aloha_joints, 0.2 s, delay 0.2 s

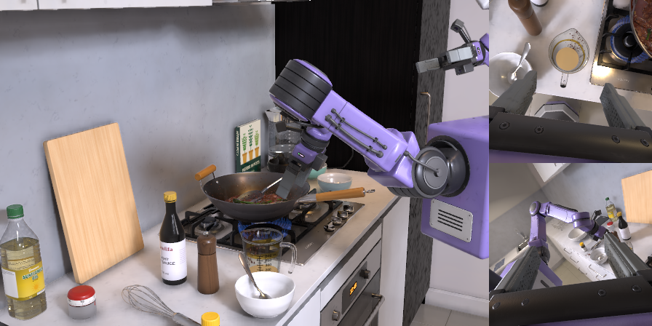R joints 155 73 54 121 25 -59 148, 364 -97 545, -5 100 -9, 95 2 -33, 94. L joints 167 53 21 134 70 81 70, 439 295 256, 36 24 -90, 55 -84 0, 94. Torso joints 840. Camera -728 1052 700, 85 -46 -27, -48 -88 -2
[2.918, 0.928, 0.367, 2.340, 1.217, 1.409, 1.217, 1.00, 2.701, 1.271, 0.943, 2.109, 0.434, -1.029, 2.587, 1.00, 0.840]

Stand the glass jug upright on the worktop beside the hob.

done
